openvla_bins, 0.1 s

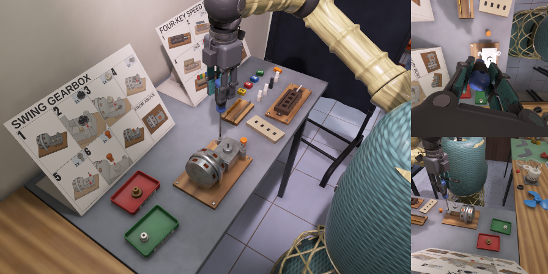R 40 -121 824, 0 70 72, 60 57 -56, 31. Camera 761, 0 -70 -72

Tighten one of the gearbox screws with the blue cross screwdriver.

128 128 129 128 128 128 0
